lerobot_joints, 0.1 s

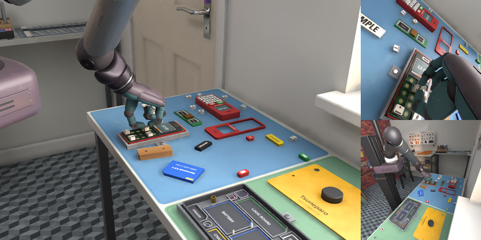R joints 57 69 47 131 35 -60 -52, 424 -90 26, 0 0 -100, 86 -51 0, 2, tips 18 34 107, 19 56 108, 6 45 63, -10 43 56, -22 42 51. Torso joints 746. Base. Camera -260 -647 450, 76 51 -41, 56 -83 0
{"j1.pos": 57.3, "j2.pos": 69.2, "j3.pos": 46.7, "j4.pos": 130.8, "j5.pos": 34.9, "j6.pos": -60.4, "j7.pos": -52.0, "grip.pos": 2, "thumb_x.pos": 17.6, "thumb_y.pos": 33.9, "thumb_z.pos": 106.6, "index_x.pos": 18.7, "index_y.pos": 56.4, "index_z.pos": 108.2, "middle_x.pos": 6.2, "middle_y.pos": 45.2, "middle_z.pos": 62.6, "ring_x.pos": -10.1, "ring_y.pos": 42.7, "ring_z.pos": 56.0, "little_x.pos": -21.8, "little_y.pos": 41.7, "little_z.pos": 50.6, "t1.pos": 745.5, "forward.pos": 0.0, "left.pos": 0.0, "turn_left.pos": 0.0}

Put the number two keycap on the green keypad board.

{"j1.pos": 57.4, "j2.pos": 69.5, "j3.pos": 46.1, "j4.pos": 130.5, "j5.pos": 33.9, "j6.pos": -59.6, "j7.pos": -52.4, "grip.pos": 0, "thumb_x.pos": 17.8, "thumb_y.pos": 38.0, "thumb_z.pos": 104.3, "index_x.pos": 19.5, "index_y.pos": 51.8, "index_z.pos": 105.7, "middle_x.pos": 6.3, "middle_y.pos": 44.3, "middle_z.pos": 63.1, "ring_x.pos": -10.5, "ring_y.pos": 42.1, "ring_z.pos": 56.6, "little_x.pos": -21.4, "little_y.pos": 41.7, "little_z.pos": 50.6, "t1.pos": 745.5, "forward.pos": -0.2, "left.pos": -0.1, "turn_left.pos": 0.0}
